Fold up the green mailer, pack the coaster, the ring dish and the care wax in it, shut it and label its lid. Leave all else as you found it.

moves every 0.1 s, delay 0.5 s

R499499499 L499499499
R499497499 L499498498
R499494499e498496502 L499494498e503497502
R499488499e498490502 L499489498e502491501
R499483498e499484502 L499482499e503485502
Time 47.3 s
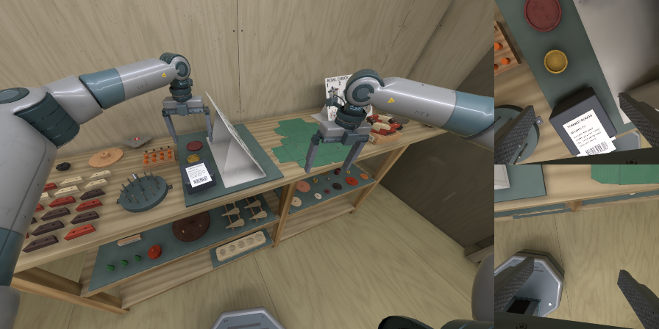C542 R569600352500600500599500510128e641544307 L446597391500600500599500510128e396538322

R499477498e499478502 L499477499e503479502
R499472498e499474502 L499472499e503475502
R499468499e498471502 L499468498e503471501
R499467499e498471502 L499467498e504472501
R499470499e498475502 L499471498e504475501
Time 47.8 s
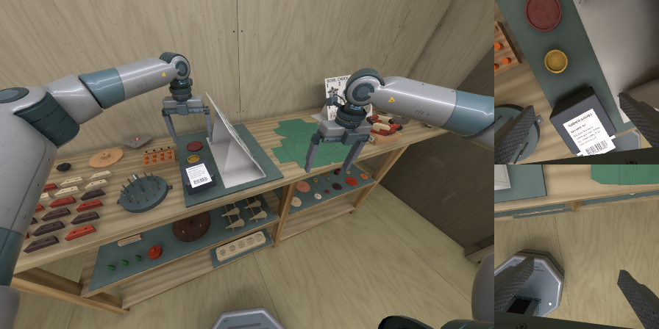C542 R569600352500600500599500510128e641543307 L446597391500600500600500510128e396537322

R499476499e498479502 L500477499e504480502
R499476499e498479502 L500477499e503480502
R500475499e498477502 L500475499e503478502
R500474499e498476502 L499474499e502476502
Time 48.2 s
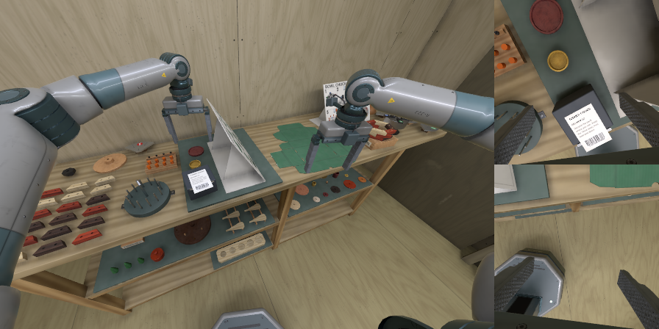C542 R569600352500600500599500510128e641544307 L446597391500600500600500510128e396538322

R499474498e499475502 L499474498e502475501
R499471498e498473502 L499471498e503474501
R499473499e498475502 L499474498e503476502
R499473499e498475502 L499474499e503476502
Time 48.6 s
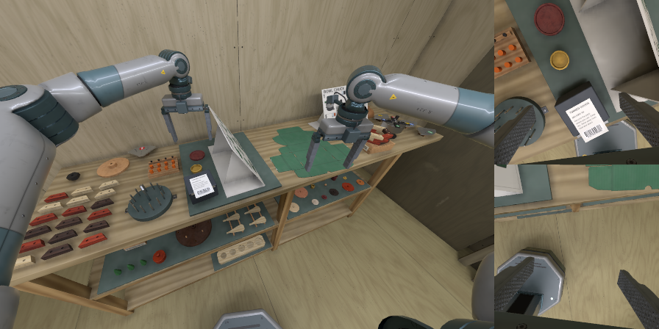C542 R569598352500600500599500510128e640543307 L446595391500600500600500510128e397537322

R499472499e498474503 L499472499e503475502
R499471499e498473502 L499471499e503474502
R499471498e498472502 L499470498e503473502
R499471498e498472502 L499471498e503473502
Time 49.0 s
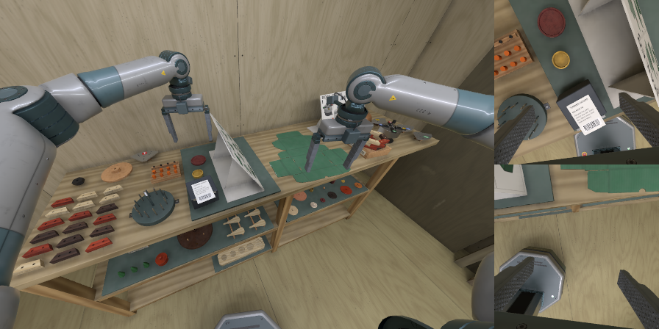C542 R569598352500600500599500510128e641543307 L446595391500600500600500510128e397537322

R499471498e498473502 L499472498e503473502
R499471499e498473502 L499472498e503474502
R499472499e498473502 L499472499e503474502
R499472499e498473502 L499472499e503474502
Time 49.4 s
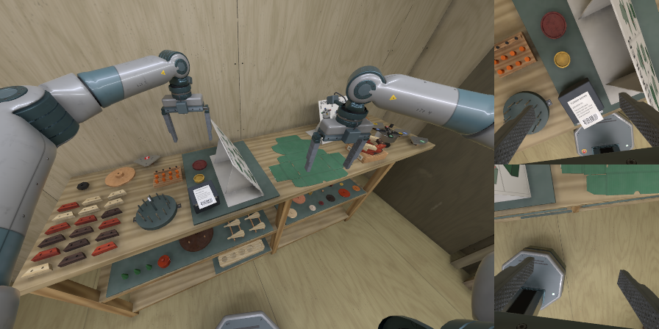C542 R569598352500600500599500510128e641543307 L446595391500600500600500510128e397537322

R499474499e498474502 L499474499e503475502
R499478498e499476502 L499478498e502478502
R499484498e498483502 L499484498e502484501
R499491498e498489502 L499491498
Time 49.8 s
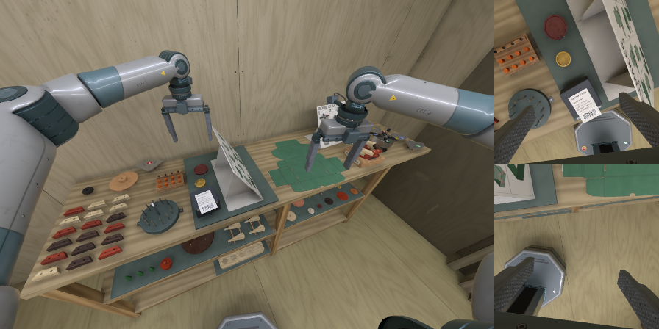C542 R569598352500600500599500510128e641543307 L446595391500600500600500510128e397537322

Re498496502
R499497499
hold
hold
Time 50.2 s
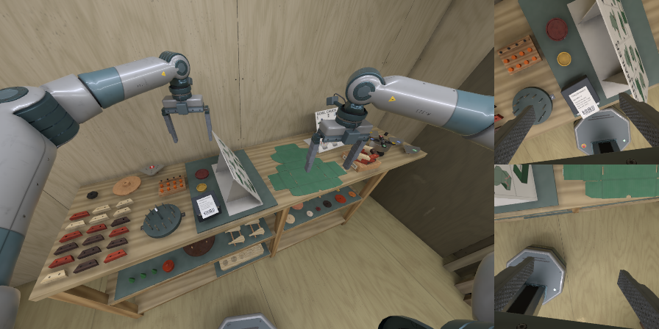C542 R569599352500600500599500510128e641544307 L446596391500600500600500510128e396537322

hold
B500498500
B502494502
B504489503
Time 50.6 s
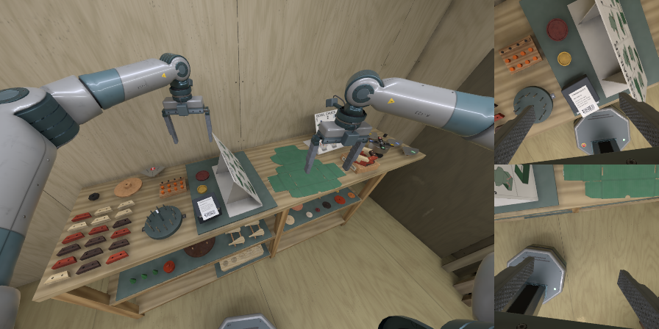C542 R569600352500600500599500510128e641543306 L446597391500600500599500510128e396538322

B506483505
B507477506
B509472508
B511467509
B513462511
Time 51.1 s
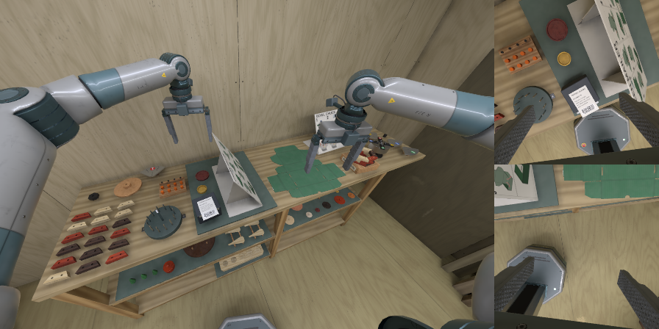C542 R569600352500600500599500510128e641543307 L446597391500600500600500510128e397537322

B514457513
B515453514
B517449514
B518446515
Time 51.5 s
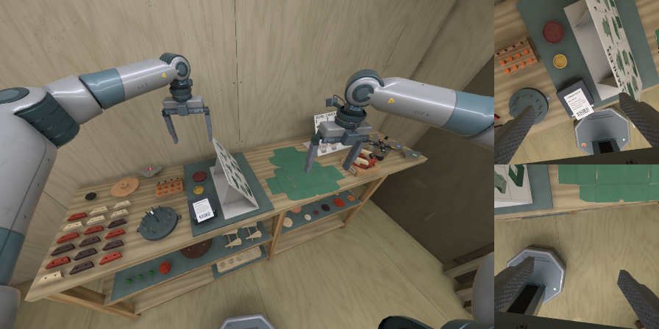C542 R569600352500600500599500510128e641543307 L446597391500600500600500510128e397537322

B519442517
B520439518
B522437518
B522435518
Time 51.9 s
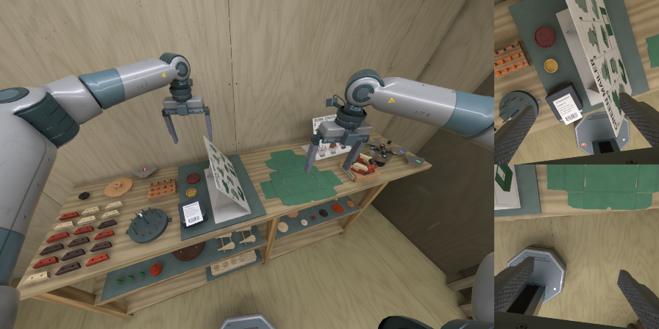C542 R569600352500600500599500510128e644543309 L446597391500600500600500510128e399537323

B522433519
B523432520
B523432520
B523431519
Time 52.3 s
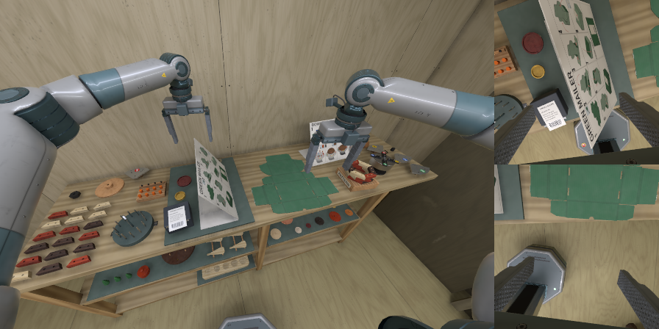C542 R569600352500600500599500510128e641543307 L446597391500600500599500510128e397537322

B523431519
B523432519
B522434519
B522436519
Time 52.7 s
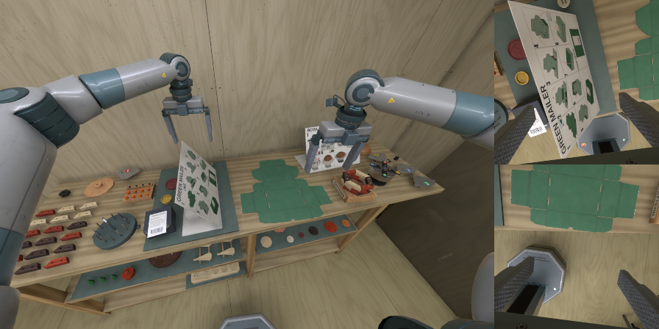C542 R569600352500600500599500510128e641543307 L446597391500600500600500510128e396537322

B521438518
B520441517
B519443516
B518447515
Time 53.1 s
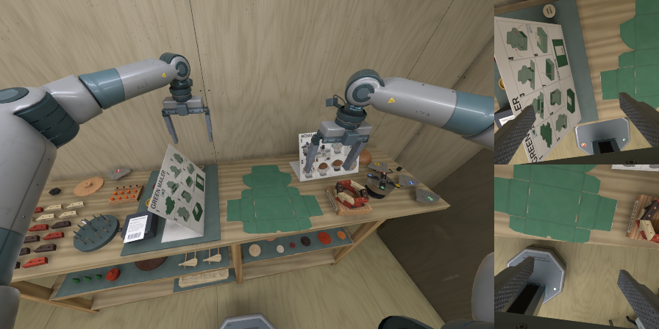C542 R569600352500600500599500510128e640543307 L446597391500600500599500510128e396537322

B516450514
B515455513
B514459512
B512464510
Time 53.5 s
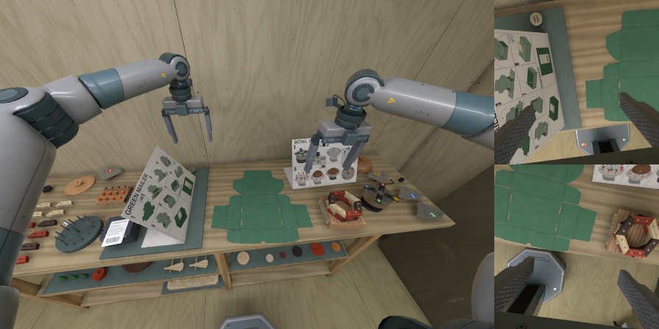C542 R569600352500600500599500510128e640543306 L446597391500600500599500510128e396537321

B510469509
B508474508
B506480506
B505485504
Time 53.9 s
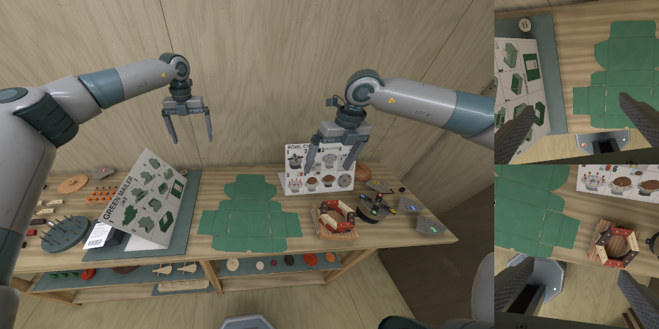C542 R569600351500600500599500510128e640543306 L445597391500600500599500510128e395537321

B503491502
hold
hold
hold
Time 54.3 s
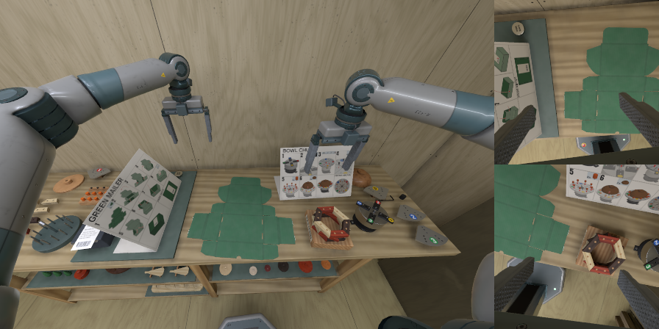C542 R569600351500600500599500510128e640543306 L445597391500600500599500510128e395537321

R499501498 L499501498
R501508499e499509502 L501507499e505510502
R501514499e498516502 L501514499e504517502
R500516499e498519503 L500517499e504520502
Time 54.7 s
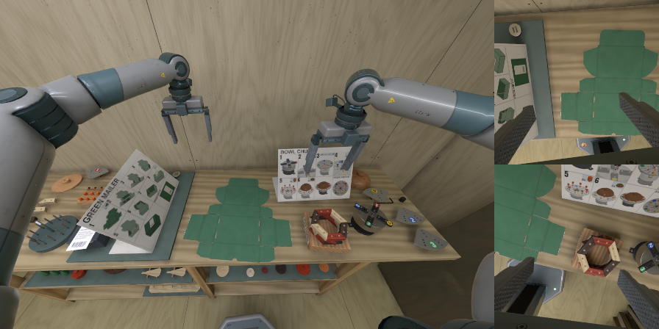C542 R569600351500600500599500510128e640543306 L445597391500600500599500510128e395537321

R499511499 L499511499
R498504499
hold
hold
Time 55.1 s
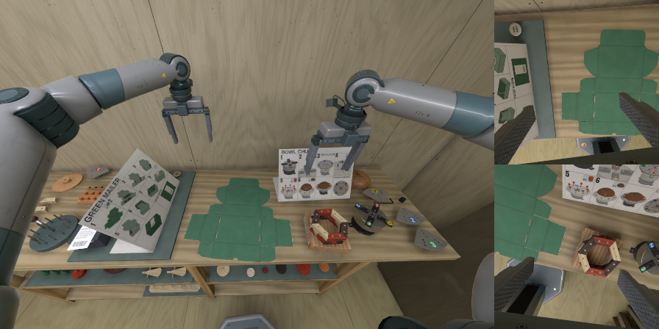C542 R569600352500600500600500510128e641545307 L446597391500600500600500510128e397539322

hold
hold
R487507493494515509500 L499504471491495485500
R475513487487530518500 L499506444483489471500
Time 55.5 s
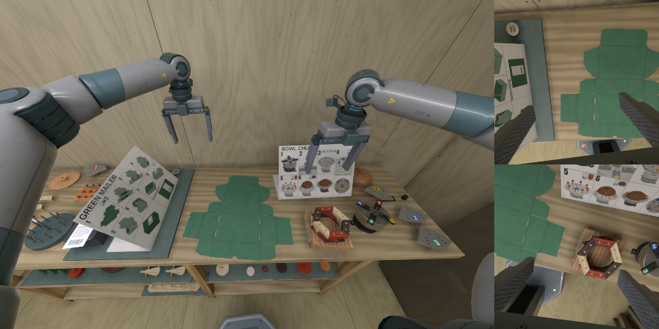C542 R569600352500600500599500510128e641544306 L446597391500600500600500510128e396538321

R469515485483537521500 L496504427477484462500
R469511486483536519500 L497500427475483461500
R471510488481535517500 L500496432473481462500
R472510489478537517500e506515492 L503495438472480463500e451546457
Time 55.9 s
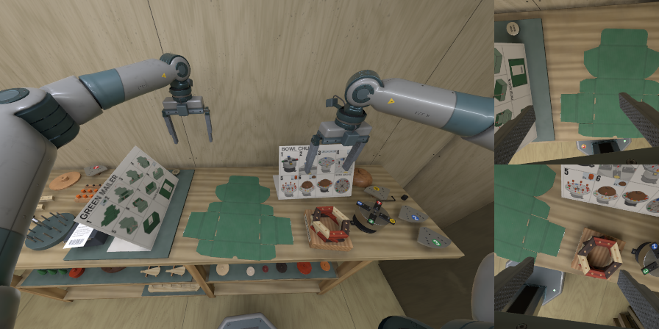C542 R569600352500600500599500510128e641544307 L446597391500600500599500510128e396538322

R473511491475538517500e506515492 L506493447471479466500
R473510493474538516500 L507492456471478468500
R472509494472538514500 L509491464469477470500
R473508496471538513500 L509491472468476472500
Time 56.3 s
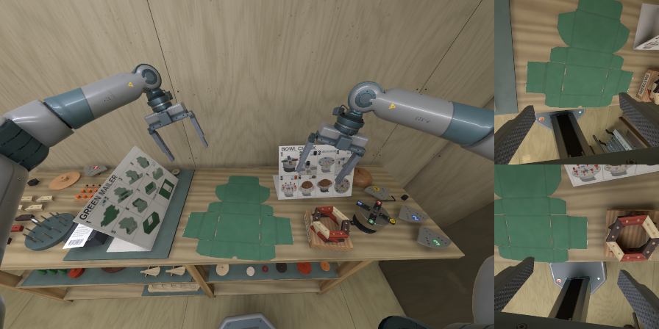C542 R561605348476596487594519471128e644549304 L446599371538591481590468529128e376550311

R473507498469537513500 L510492480466475473500
R474506499468535512500 L511494488464475475500
R477506501469533511500 L512497495464476478500e486527464
R480506503470530510500 L513499501464477480500e490522470
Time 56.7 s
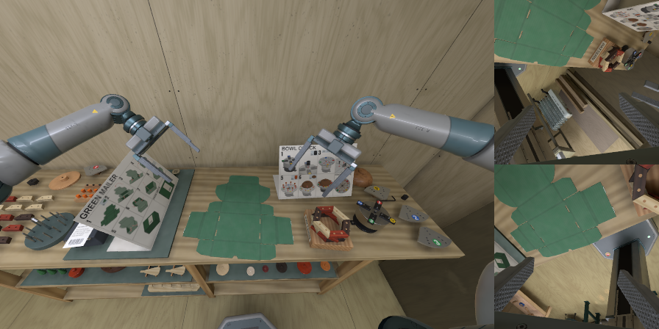C542 R551608345450584478566521428128e647554300 L448597352576559471562451562128e360564295

R481507505469530509500 L513503507464478483500e492518474
R480507506467531509500 L512507511462478484500e495518478
R479507507465532509500 L511512516459478485500e496517480
R480508509463531510500 L510518520456477486500e498516483
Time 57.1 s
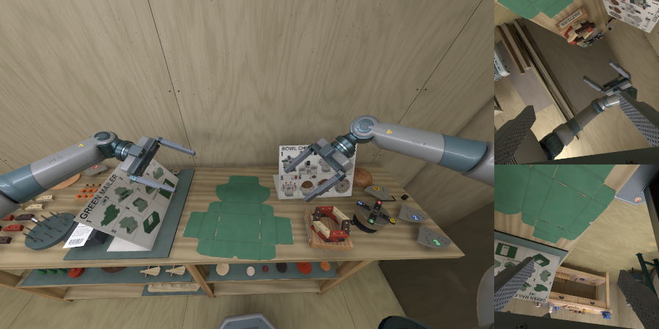C542 R541611344428566478525495403128e649560297 L451595345596520481524469592128e351577279

R481508510463531510500 L509523522455477488500e499514486
R483509511463530510500 L508527522456478489500e500511491
R485509511465527509500 L507530522457480491500e502508497
R487509511466525508500 L506533522457481493500
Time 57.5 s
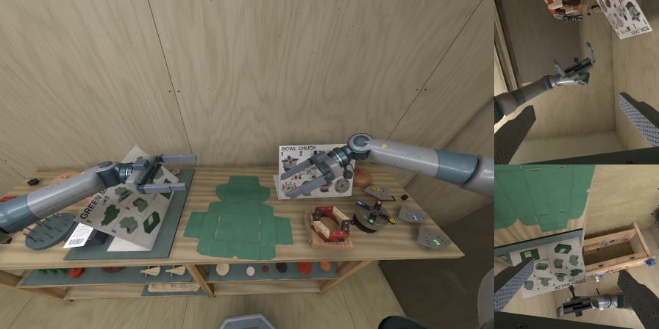C542 R534614346415550485491459409128e650565295 L456596347600495506495510599128e347584269

R487510512466525508500 L506535522457481494500
R487511512464526508500 L505538521457481495500
R488512512463527509500 L505539519457482496500
R489514513462527509500 L505539518458482498500
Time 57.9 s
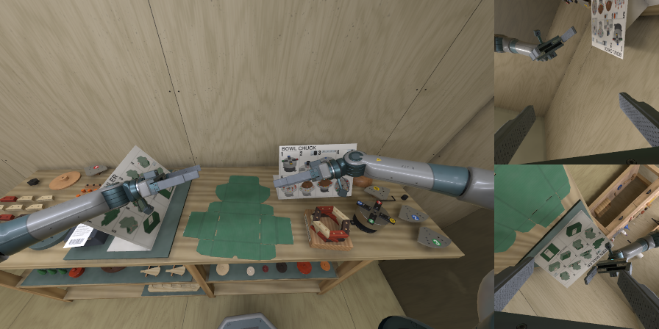C542 R527617350407536500470422445128e650569294 L459603355592491537476562575128e346589264

R490515512462527508500 L505539516458482500500
R491516512462526507500 L505539514458482502500e517487540
R492516511463526507500 L504540510456481504500e521484545
R493517510463526506500 L502541505454481507500
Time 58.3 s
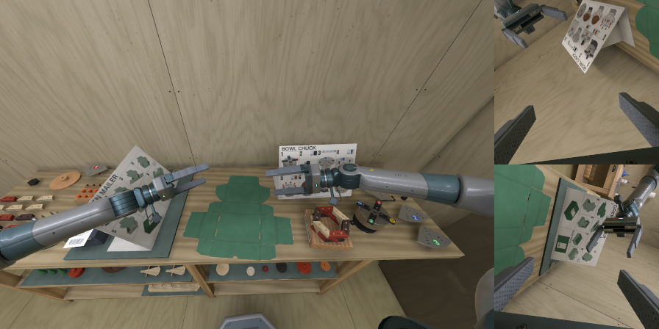C542 R522621354406530516469405493128e649572295 L461616363581510557470592527128e348591265

R494519508462528506500 L500538499454481510500
R494520507461529505500 L498533494456482512500
R496521504461529503500e484503519 L496528488457483513500
R497520502463527502500e482500521 L495523482457483514500
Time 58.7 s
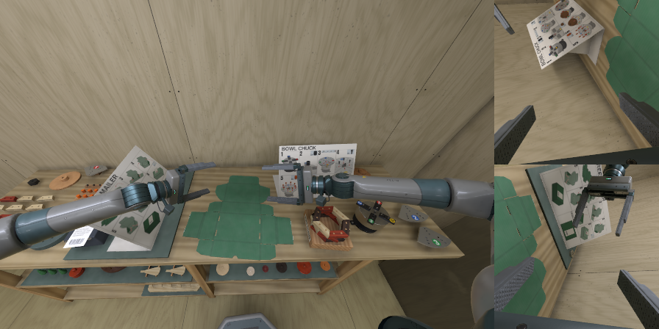C542 R519626359411531532485412545128e647574297 L463629369569539561473592472128e351587276

R498520499464528501500e481500522 L493517478459484515500
R499520497464530499500 L494511476463486515500
R500519493463531498500 L495505482475491511500
R502518490464532496500 L497501490487496506500
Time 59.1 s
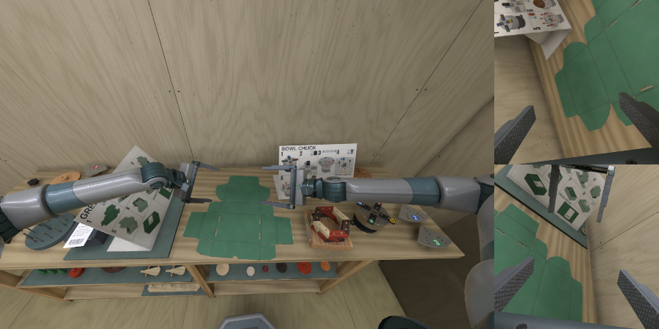C542 R516633363421543543513442581128e643574302 L464643370551575543478560423128e361580292

R503517486465532494500 L498500496
R504515483466533492500e467492530
R506513480468533490500e465491530
R508511478469534488500e462490530
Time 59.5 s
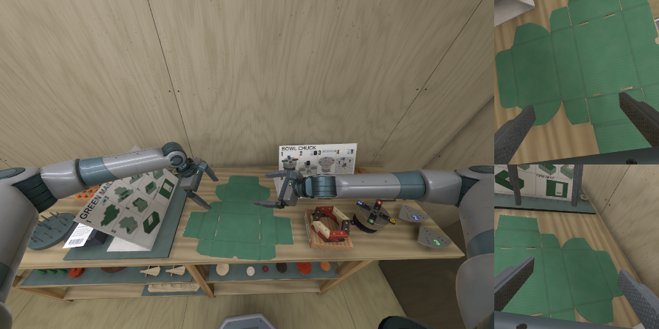C542 R515641363435561545544482588128e637574309 L462650364531595508490512401128e374573307

R509508476471534485500
R510505474473535483500
R510502472476533482500
R510500473480530482500
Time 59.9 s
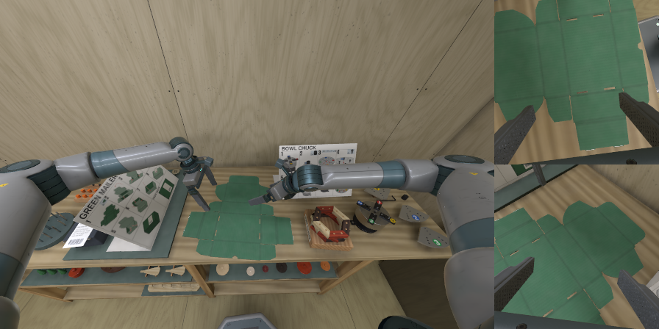C542 R517647360455582535575513564128e628573318 L461651362526597498493500400128e378572310

R507499481487520487500
R504499490
hold
hold
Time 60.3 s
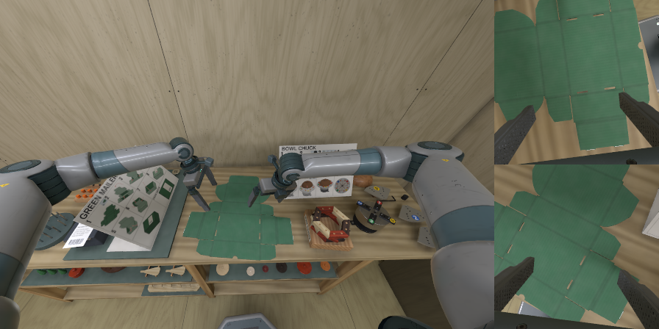C542 R520651352481597516596515522128e615570328 L461651362526597498493500400128e378572310

hold
hold
R500499499
R500499498 L500498498
